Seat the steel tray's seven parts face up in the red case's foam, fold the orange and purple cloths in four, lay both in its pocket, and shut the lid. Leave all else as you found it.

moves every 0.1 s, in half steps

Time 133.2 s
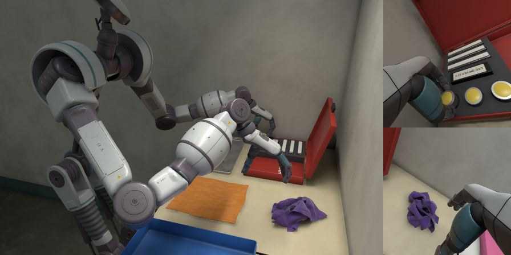C522 R564647505500600500594500467119t521486652i530630654m506630655e459637442 L598682671503600500400503502033t521470653i530415654m505417654e462659678

hold
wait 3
L502502499
hold
L502506499
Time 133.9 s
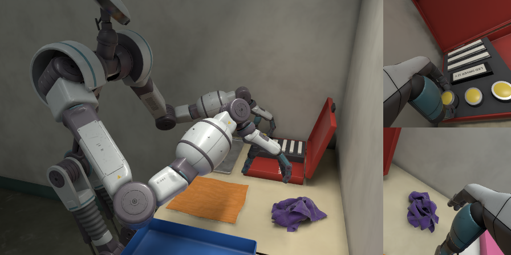C522 R564647505500600500594500467119t521486652i530630654m506630655e459637442 L599682671504600500400504502033t521470653i530415654m505417654e462659678

L500506500
L500510500
L500510500
L500512500
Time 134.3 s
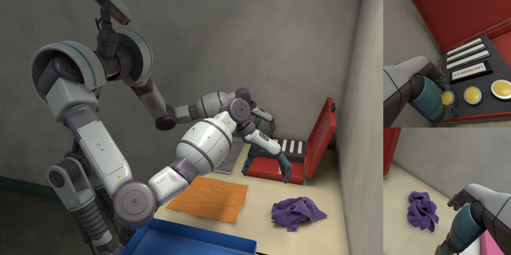C522 R564647505500600500594500467119t521486652i530630654m506630655e459637442 L599684671504600500400504502033t521470653i530415654m505417654e461659677

L500512500
L500514500
L500514500
L500500500
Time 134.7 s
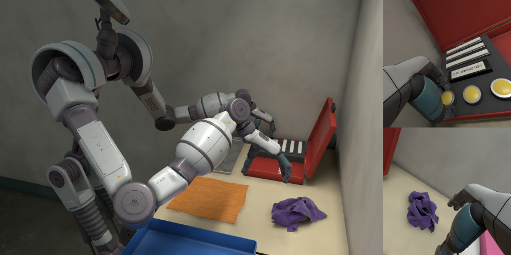C522 R564646505500600500594500467119t521486652i530630654m506630655e459637442 L599685671504600500400504502033t521470653i530415654m505417654e461659677

hold
hold
hold
hold
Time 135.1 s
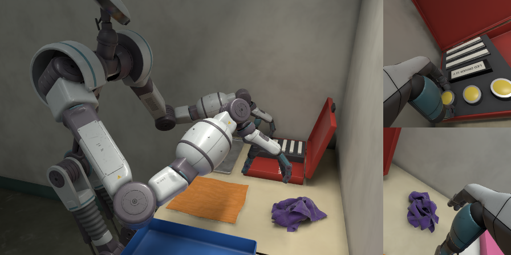C522 R564647505500600500594500467119t521486652i530630654m506630655e459637442 L599685671503600500400503502033t521469653i530414654m505417654e461659677

hold
L502500499t501486497i500509498m501505499
Lt500495499i500503499m500502499
L504498501t500501500i500499500m500499500
hold
Li500499500m500499500
Lt500499500i500499500m500499500
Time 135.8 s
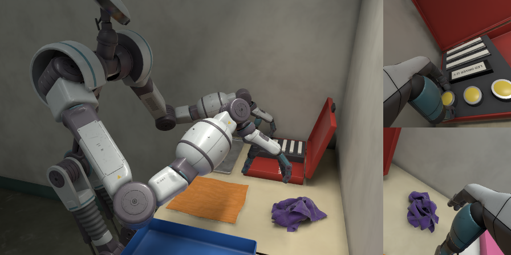C522 R564647505500600500594500467119t521486652i530630654m506630655e459637442 L599685671503600500400503502037t521472653i530413654m505416654e462659677

Lt500501500i500497500m500497500
Lt500502500m500497500
Li500499500
Li500501500
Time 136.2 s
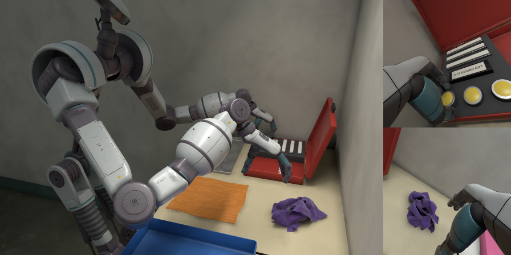C522 R564647505500600500594500467119t521486652i530630654m506630655e459637442 L599685671504600500400504502042t521474653i530411654m505412654e462659677

Lm500499500
L500496500i500500501m500498500
L500490500t501500500i500499500
L500482500i500499500
L497476499m501499500
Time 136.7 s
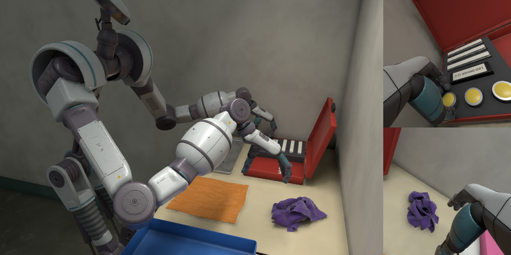C522 R564647505500600500594500467119t521486652i530630654m506630655e459637442 L599682671504600500400504502043t521474653i530411654m505411654e462659678

L491476499
L479482500502500506500
L470492503
L468498504499500504500
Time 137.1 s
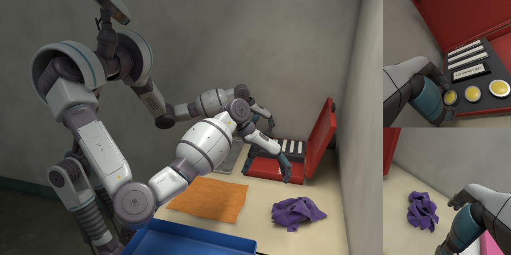C522 R564647505500600500594500467119t521486652i530630654m506630655e459637442 L595679671501600501400501502043t521474653i530411654m506410654e461658680

L470506503
L479504500501500502500
L487504500
hold
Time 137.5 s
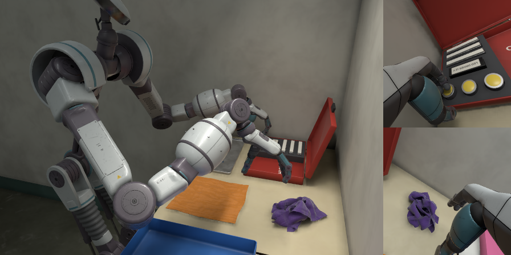C522 R564647505500600500594500467119t521486652i530630654m506630655e459637442 L591680672500600501400500502043t521474653i530411654m506410654e457659681

L500502500
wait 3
L500504500
L500508500
L500510500
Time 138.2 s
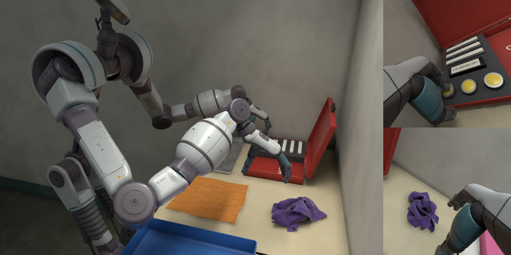C522 R564647505500600500594500467119t521486652i530630654m506630655e459637442 L591681672500600501400500502043t521474653i530411654m506410654e457659680

L500510500
L500512500
L500514500i500499500
L501514502
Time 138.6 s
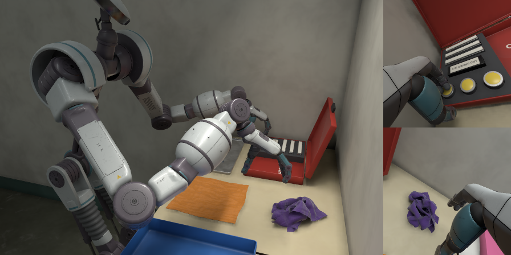C522 R564647505500600500594500467119t521486652i530630654m506630655e459637442 L591682672501600500400501502043t521474653i530411654m506410654e456659680

L500514500i500499501
L498518501m499500500
L498522501i500498501
L498526501
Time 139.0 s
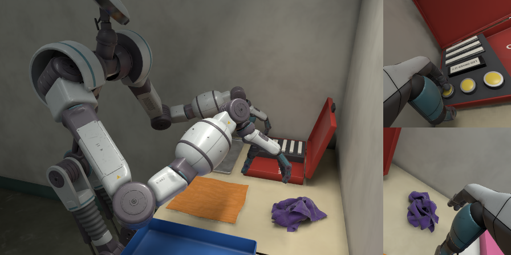C522 R564646505500600500594500467119t521486652i530630654m506630655e459637442 L591682672502600500400502502042t521474653i529412654m505410654e455660680

L500530500i501497501
Lm501500500
R504502501 L501504502501500504500i501496501
R505502503
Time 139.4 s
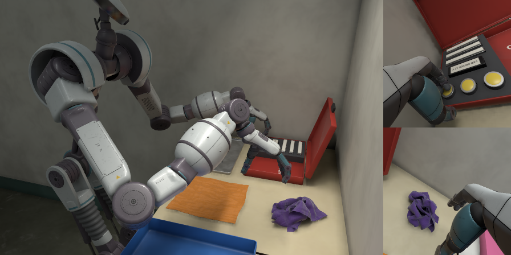C522 R564647505500600500594500467119t521486652i530630654m506630655e459637442 L591682672503600500400503502042t521474653i530411654m506411654e455660679

Li500496501
hold
hold
hold
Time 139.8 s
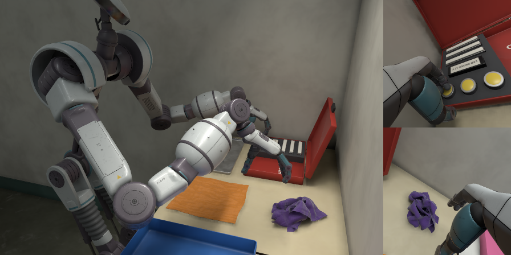C522 R564647505500600500594500467119t521486652i530630654m506630655e459637443 L591682672502600500400502502043t521474653i530411655m506411654e455660680

L500500500499500504500i500496500m500499500
L497494499
L497482497
L494472495i500501500
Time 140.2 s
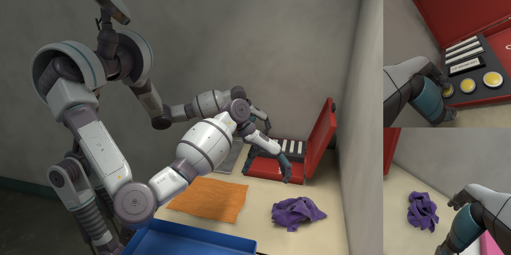C522 R564647505500600500594500467119t521486652i530630654m506630655e459637443 L591681671500600500400500502045t521474653i530407655m506410654e456659680

L491466492500502500500i500503500
L488468487501504502500
L485472486501506502500
L486476483501508502500
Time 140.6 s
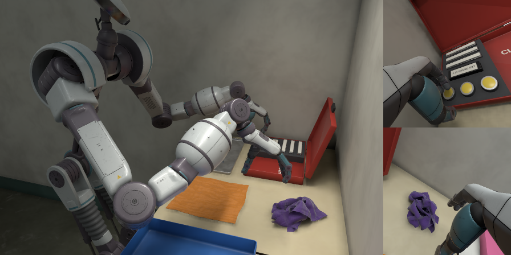C522 R564647505500600500594500467119t521486652i530630654m506630655e459637443 L588674669500600500400500504044t521474653i530410655m506410654e456658682

L488484487500508500500
L493488490498506501500
L494496495
hold
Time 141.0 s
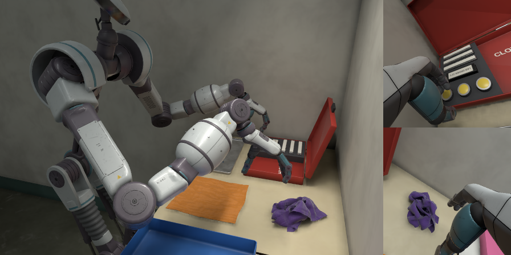C522 R564647505500600500594500467119t521486652i530630654m506630655e459637443 L587671667500600500400500508044t521474653i530410655m506410654e456657683

hold
L500500500
hold
B496500500
B486500500
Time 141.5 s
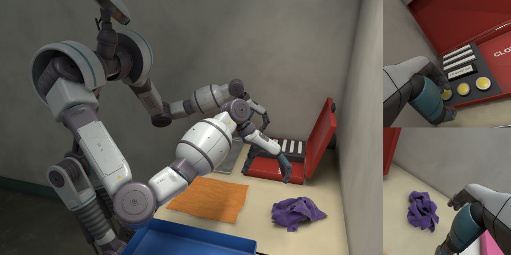C522 R564647505500600500594500467119t521486652i530630654m506630655e459637443 L586672667499600500400499508044t521474653i530410655m506410654e455657683

B472500500
B457500500
B445500500
B438500500
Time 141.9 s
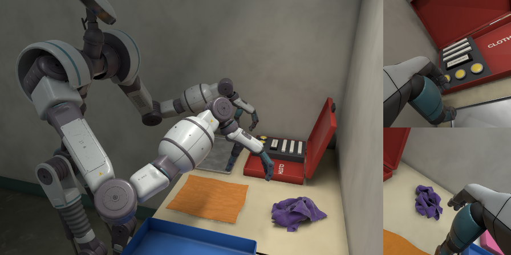C522 R547647511500600500594500467119t521486652i530630654m506630655e445637448 L569672673499600500400499508044t521474653i530410655m506410654e441657688

B436500500
B439500500
B447500500
B459500500
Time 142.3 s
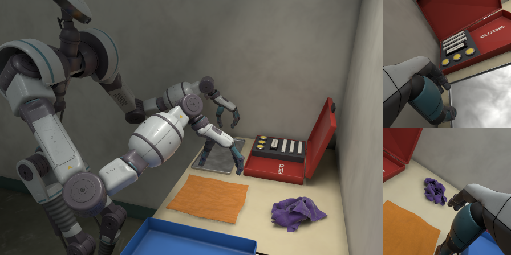C522 R524646519501600500594499467119t521486652i530630654m506630655e422637456 L546671681500600499400500508044t521474653i530410655m506410654e418657696

B473500500
B488500500
hold
hold
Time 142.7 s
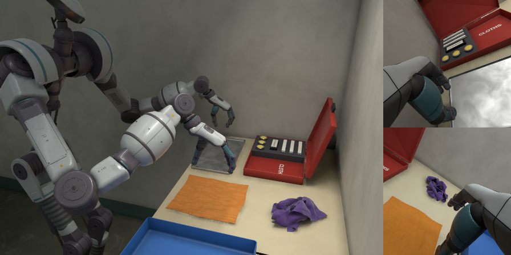C522 R520647520501600500594499467119t521486652i530630654m506630655e415637458 L542671683500600499400500508044t521474653i530410655m506410654e411657699

hold
hold
hold
hold
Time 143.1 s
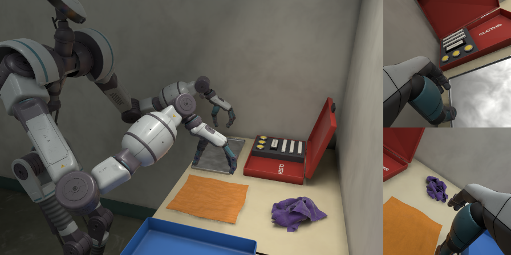C522 R520646520500600500594500467119t521486652i530630654m506630655e415637458 L542671683500600500400500508044t521474653i530410655m506410654e411657699

hold
hold
hold
hold
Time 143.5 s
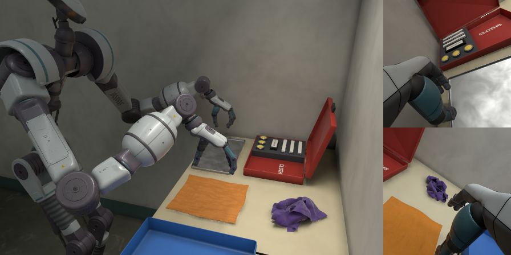C522 R520647520500600500594500467119t521486652i530630654m506630655e415637458 L542672682500600500400500508044t521474653i530410655m506410654e411657699

Rt500503501i500497501m500497500 L500500494
R502502499t500506501i500493501m500493500 L501500483
R503506497t500510501i500490501m500490500 L504500467500502500500
R503508495t500511501i500490500m500489500 L504498453500504500500
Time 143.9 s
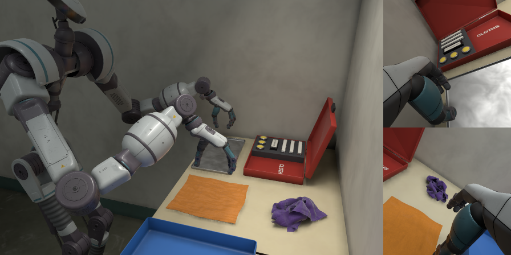C522 R520647520500600500594500467106t522495653i530620655m506622654e415637458 L542672678500600500400500509044t521474653i530410655m506410654e412657698

R504510492t500511500i500490500m500489500 L505496436500504500500
R504512492t500511500i500490500m500489500 L507496422500506500500
R506516492t500510500i500490500m500489500 L509498414500506500500
R506518492t500510500i500489500m500489500 L508500412500506500500
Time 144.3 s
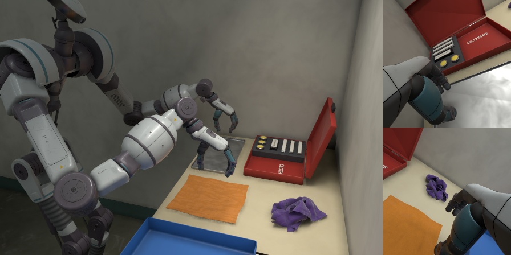C522 R521650519500600500594500467080t522507653i530608655m506608654e414638458 L544671662500600500401500513044t521474653i530410655m506410654e416659694

R508518491t500511500i500489500m500489500 L506498412500506500500
R505520490t500510500i500489500m500489500 L507498414
R505520490500498500500t500509500i500489500m500489500 L507498414499504498500e527516460
R506522492t500509500i500495500m500495500 L506500412500506500500e526516456
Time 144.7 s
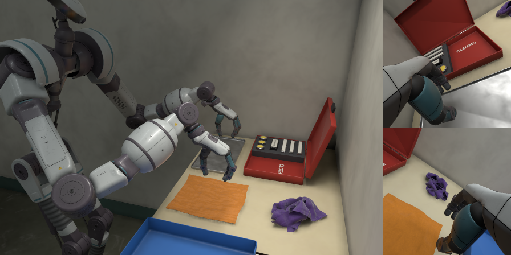C522 R522654517500600500595500467055t521519654i530594655m506595655e412639457 L545671645500600500401500516044t521474653i530410655m506410654e421662687

R508522491t500508500i500495500m500495500 L506500412500506500500
R508520491t500502500i500497500m500496500 L509498414500506500500
R505524490t500498500i500499500m500499500 L507504414498506501500
R506522492t500505499i500494499m500498499 L507500414498506501500
